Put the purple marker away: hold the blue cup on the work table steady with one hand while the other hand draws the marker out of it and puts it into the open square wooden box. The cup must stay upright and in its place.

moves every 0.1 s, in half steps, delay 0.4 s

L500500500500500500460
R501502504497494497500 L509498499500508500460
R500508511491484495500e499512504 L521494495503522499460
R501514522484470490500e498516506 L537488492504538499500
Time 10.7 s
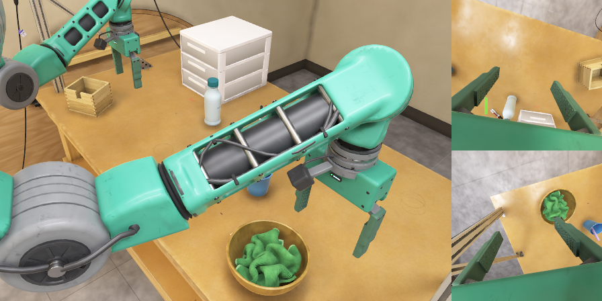C539 R545615346500600500435500576104e460576312 L430638506500600500435500576104e387598425

R504520531480460486500 L552484487506552500460
R505520538477452481500 L563480485509562499460
R506522543475446480500 L568478482509570499461
R504520548473444480500 L571478481511570500500
R506518553473444480500 L573478482511570500500
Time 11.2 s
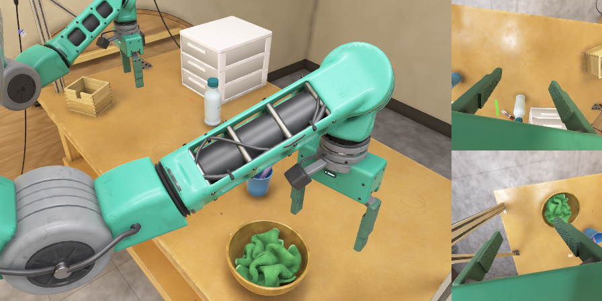C539 R545617349506600492424509565104e460578313 L436637505500600502452498587090e389599425

R505514557473442480500 L574478478510572502500
R504512559473442480500 L573476476510572502500
R503512563473444480500 L574476474513570500500
R501510566473444480500 L574476474513570500500
R498508570473444480500 L574474472513570500500
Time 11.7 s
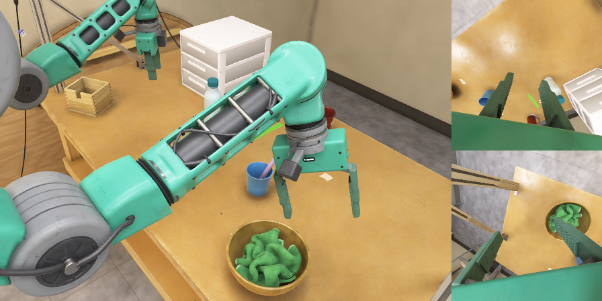C539 R547623363534591478408537511104e457582314 L456630500504599511519489598047e395596424

R497506573475444480500e491504501 L574474472514570503500
R493506578475444480500e492502499 L573476469516570504500
R489506581474442478500e492506499 L576474466516570502500
R485506582475442476500e492510499 L575474464515568501500
R480506582476444478500e492510497 L575472464516568502500
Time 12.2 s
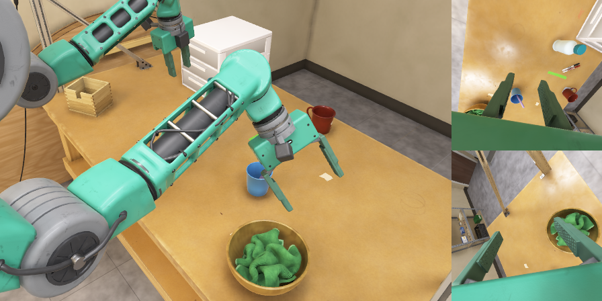C539 R547625381561577481425548455104e455584315 L475624492511598517574480565047e401594423

R477504587477444477500e494508500 L578470462518570502500
R473504590475444476500 L576472460518570502500
R467504590475444474500 L576472455519568501500
R463504591477444475500 L574472455521568501500
R454506590478442473500 L573470452523568502500
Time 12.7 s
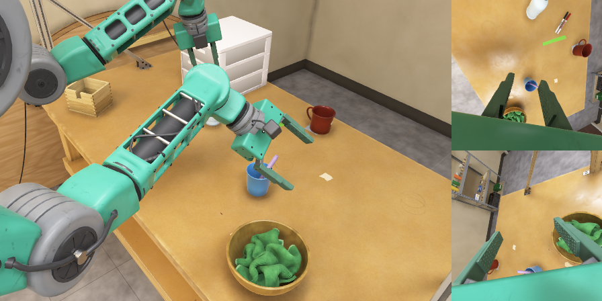C539 R543626401578562499464545418104e453586316 L493618484520596521597477511047e407591421

R452506591478442473500 L575468453523568502500
R448506585480446473500 L572470450523566500500
R447506581482448474500 L569470451523564500500
R450508567485454477500 L560474454522556499500
R457506554488462481500 L551476461517546500500
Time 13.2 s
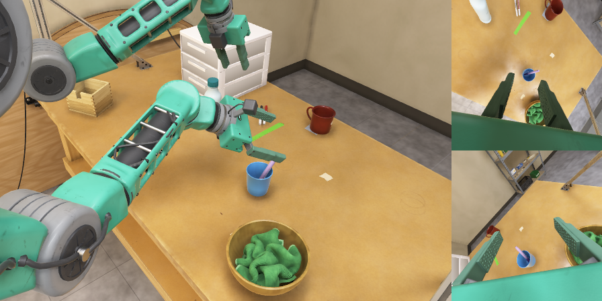C539 R533628425584545529519526405104e452588316 L513610472532592523584484448047e414588419

R465504543493472485500 L540482468515538499500
R474504531493478489500 L529486479511528500500
R482502519496486492500 L516494485506516500500
L507496494503506499500
hold
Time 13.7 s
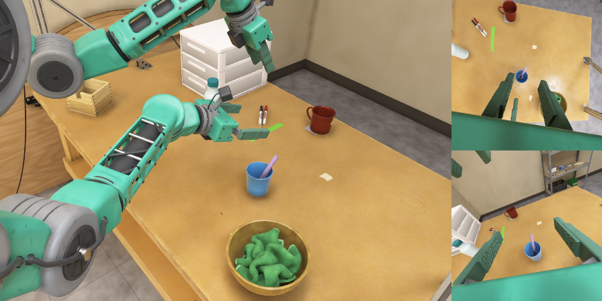C539 R519629444574534557560503420104e451590317 L530603460543588521545499411047e421583416

L499500502
hold
hold
hold
R500504500 L500502500
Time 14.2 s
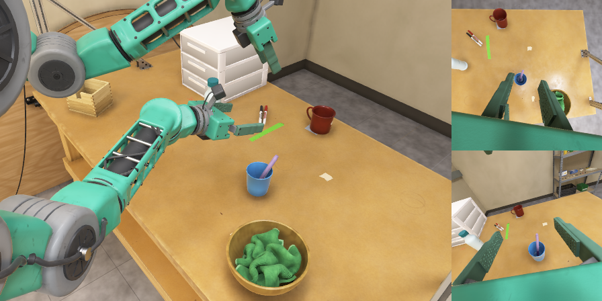C539 R517629446572532561565500424104e451590317 L532602458544587520538502408047e422583415

R500510500e499502502 L500510500e502514501
R500520500e500514500 L500522500e502524501
R500530500e500530500 L500532500e500534500
R500540500e500540500 L500538500e500538500
R500548500e500544500 L500548500e498544499
R500554500e501546503 L500554500e496546499
R500548500e499544502 L500550500e498546499
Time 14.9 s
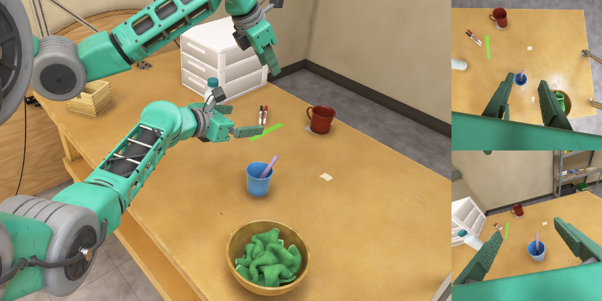C539 R517633446572533561565500424104e451593317 L532605458544587520538502408047e422587416

R500546500e500544500 L500544500e498544499
R500540500e500542500 L500538500e500542500
R500542500e500542500 L500542500e500542500
R500542500e500542500 L500542500e500542500
R500544500e500542500 L500542500e500542500
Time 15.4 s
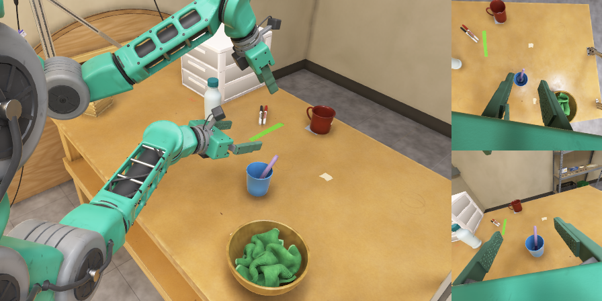C539 R517645446572533561565500424104e451605317 L532618458544587520538502408047e422599415

R500540500e500542500 L500540500e500542500
R500540500e500542500 L500540500e500542500
R500540500e500542500 L500542500e500542500
R500542500e500542500 L500542500e500542500
R500544500e500542500 L500544500e500544500
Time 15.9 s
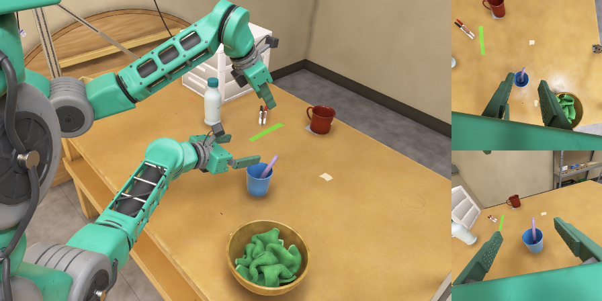C539 R517656446572533561565500424104e451616317 L532629458544587520538502408047e422610415

R500546500e500544500 L500544500e500544500
R500542500e500544500 L500544500e500542500
R500540500e500542500 L500542500e500540500
R500538500e500540500 L500540500e500540500
R500540500e500538500 L500538500e500540500
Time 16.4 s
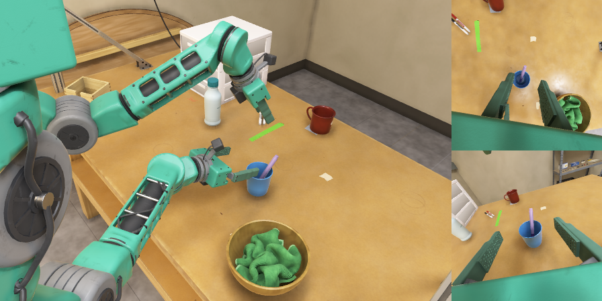C539 R517668446572533561565500424104e451627317 L532640458544587520538502408047e421621415

R500540500e500540500 L500538500e500540500
R500540500e500540500 L500540500e500540500
R500538500e500540500 L500538500e500540500
R500534500e501538498 L500534500e502540501
R500526500e499536497 L500524500e504534501
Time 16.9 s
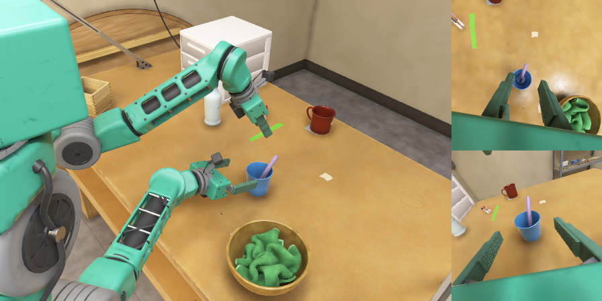C539 R517677446572532561565500424104e451635317 L532649458544587520538502408047e421630415

R500514500e501522498 L500514500e502522501
Le502508501
hold
hold
R515506512 L506516502
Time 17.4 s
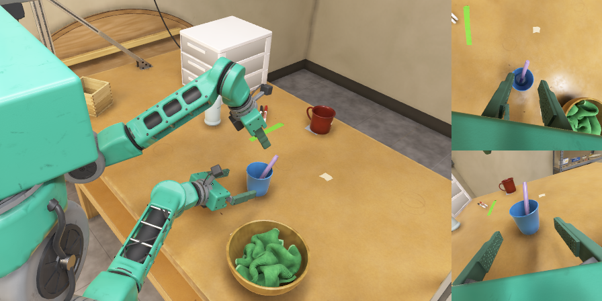C539 R517687446572533561565500424104e451647317 L532659458544587520538501408047e422641416

R531510526499500502500 L511528504
R544516537 L518540509
R548520543 L524540511499502497500
R549524541 L520544509
R547522541 L518540509
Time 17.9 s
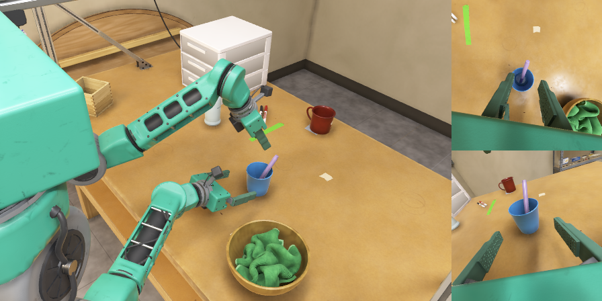C539 R518687447572533561565500424104e452647318 L532660458544587520538502408047e422641416

R541520534 L514534507501502498500
R533516527500500500479 L513528505
R525512520 L509522503
R516510514 L508516503
R509504510 L504508501
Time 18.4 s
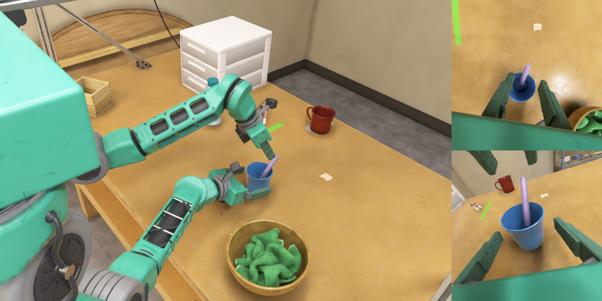C539 R530692458572533561565500424104e457646332 L537671461545587519538501407047e424640417

hold
hold
R499502497500500500488
hold
hold
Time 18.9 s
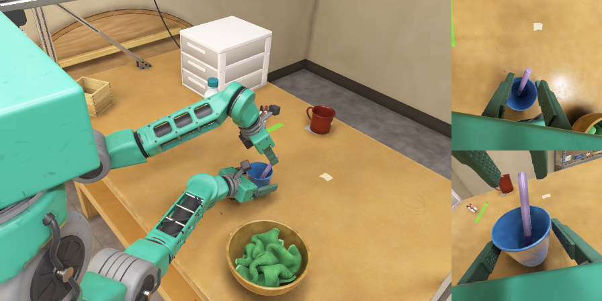C539 R536695463572533561565500424084e461646339 L540676462546587519537501407047e424640417

R500500500500500500495
hold
hold
hold
hold
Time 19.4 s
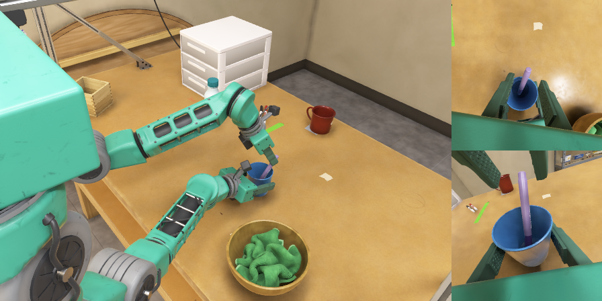C539 R536695463572533561565500424074e461646339 L540676462546587519537501407047e424640417

L509514503
L516528508
L520538509
L520534509501500498478
L517530506
L511522504
L506512502
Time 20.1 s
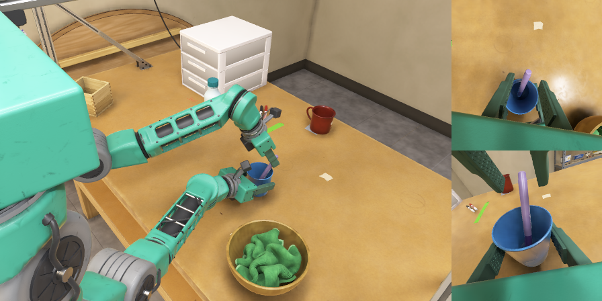C539 R536695463572533561565500424073e460646339 L541679462545587519537501407047e425639417

hold
hold
L500500500500500500464
hold
hold
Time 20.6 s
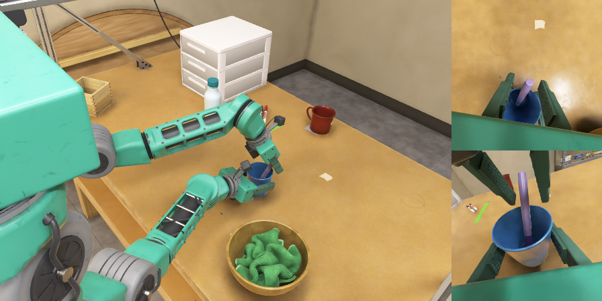C539 R536695463572533561565500424073e460646339 L545686464546587519537501407044e428638418

hold
hold
hold
hold
hold
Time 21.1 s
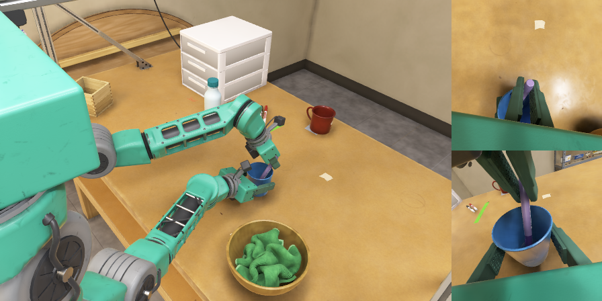C539 R536695463572533561565500424073e461646339 L545686464546587519537501407012e428638418

L500480500
L502458501
L504440499
L504436499
L503432497
L503432499
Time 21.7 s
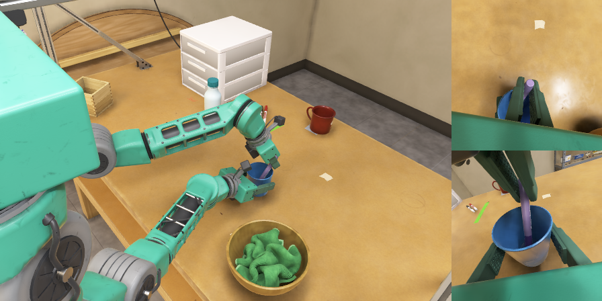C539 R536695463572533561565500424073e461646339 L545683464546587519537501407012e428637418

L496430505
L485434512
L462452529502498501500
L437474543
L420494556499496502500
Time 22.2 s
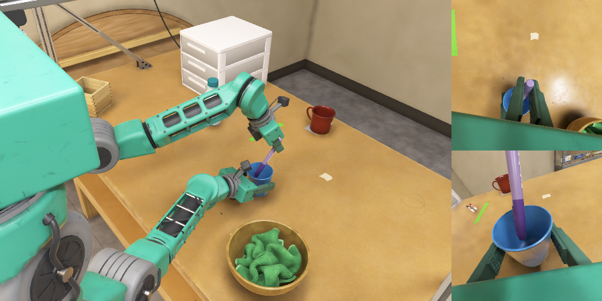C539 R536695463572533561565500424073e461646339 L546666464546586519537501407012e430633419

L411498563499496502500
L407500568501494504500
L402502571501492504500
L401502572501490504500
L399504572501488504500
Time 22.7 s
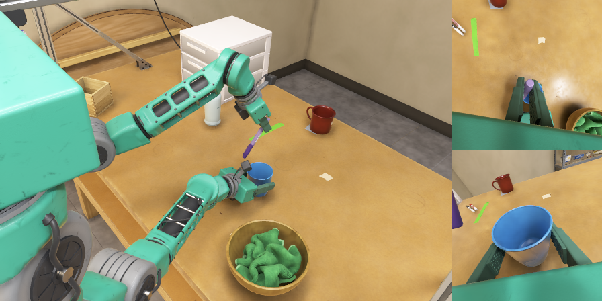C539 R536695463572533561565500424073e461646339 L534657472546586520538501408012e425636422

L401502572502488505500
L400502574502486505500
L401502572502486505500
L401502572502486507500
L398502574504484508500
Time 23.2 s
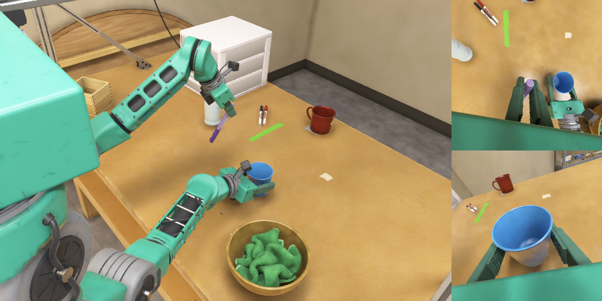C539 R536695463572533561565500424073e461646339 L506657492541588525546503411012e410644426

L401502572504484508500
L399502572504484508500
L398502574504482508500
L399502572504482508500
L397502573504484508500
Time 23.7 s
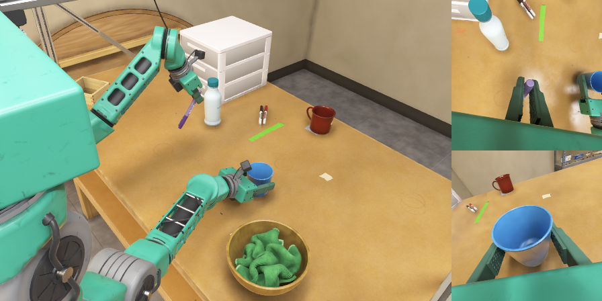C539 R536695463572533561565500424073e461646339 L480657511533589532557508418012e401646430

L399502572504484508500
L399500572504484508500
L399500572504484508500
L399500572504484508500
L399502572504486508500
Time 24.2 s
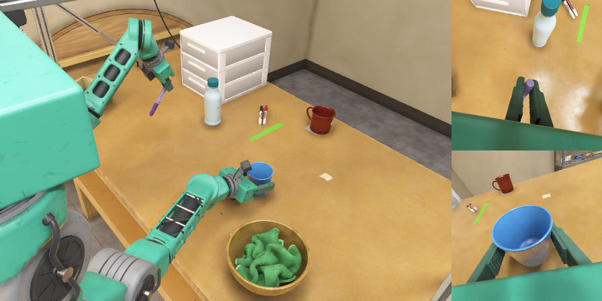C539 R536695463572533561565500424073e460646339 L456658528523590538567513427012e396645434

L400502570504486508500
L397500571504486508500
L399498572502488507500
L399500572502490505500
L402500571502492505500
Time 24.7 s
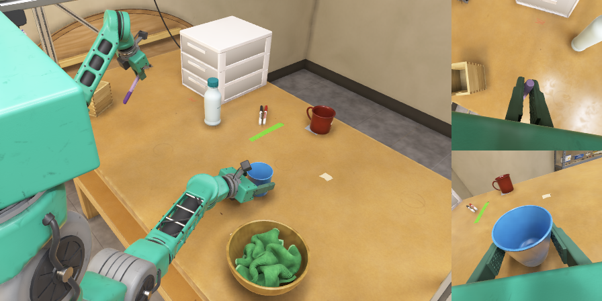C539 R536695463572533561565500424073e460646339 L427658549511590543576520438012e389642443

L402500569502492505500
L406500566503494503500
L415500558504496501500
L432500547502496501500
L451500535
